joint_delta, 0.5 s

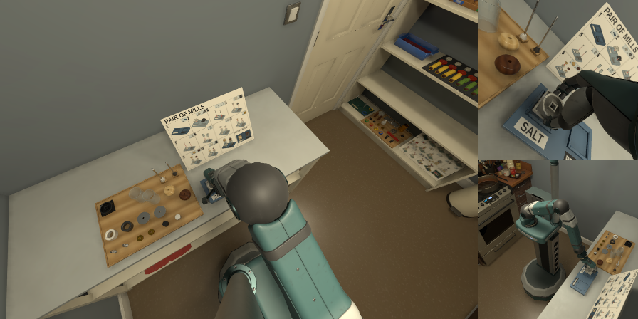R joints -94 54 107 -18 0, 1 559 76, 0 0 -100, -7 100 0, 49, tips 15 14 124, 24 78 126, 7 78 125. Torso joints 772. Base. Head 62 62. Camera -30 230 885, 22 42 -88, 88 -47 0

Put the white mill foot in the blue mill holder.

R502528476494485485t502517497i499490499m500493499 B500500500
